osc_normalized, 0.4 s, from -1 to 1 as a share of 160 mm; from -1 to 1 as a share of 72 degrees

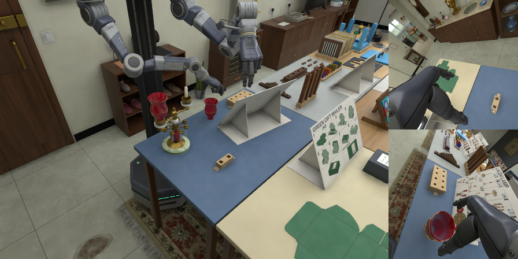R 178 324 168, 0 -1 -100, -12 99 -1, 96, tips 15 -12 123, 24 106 124, 6 106 125, -10 40 66, -21 39 59. L 564 338 471, 1 1 -100, -99 13 -1, 96, tips 15 10 123, 24 -103 125, 6 -104 125, -10 -40 66, -21 -40 59. Base. Camera 1386 -27 917, -76 16 -63, 20 98 0

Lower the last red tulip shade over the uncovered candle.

[-0.003, 0.005, -0.023, 0.000, 0.000, 0.000, -1.00, 0.000, 0.000, 0.000, 0.000, 0.000, 0.000, 0.000, 0.000, 0.000, 0.000, 0.000, 0.000, 0.000, 0.000, 0.000, -0.001, -0.005, 0.002, 0.000, 0.000, 0.000, -1.00, 0.000, 0.000, 0.000, 0.000, 0.000, 0.000, 0.000, 0.000, 0.000, 0.000, 0.000, 0.000, 0.000, 0.000, 0.000, 0.000, 0.000, 0.000]
